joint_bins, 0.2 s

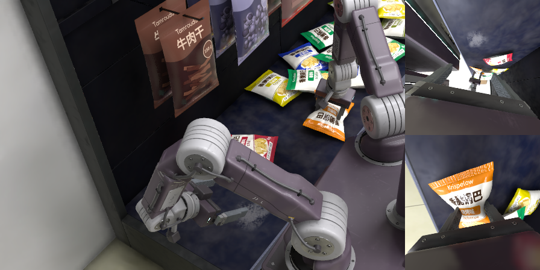R joints 45 44 130 0 -17 38, 333 -460 46, 28 -27 -92, 96 16 24, 62. L joints 20 41 112 49 71 12, 360 98 186, -13 -81 -57, 94 -29 18, 110. Torso joints 25. Camera -233 818 1255, 49 -56 -67, -82 -55 -14

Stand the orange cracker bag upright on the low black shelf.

122 111 138 138 136 123 142 128 128 128 128 128 128 255 128
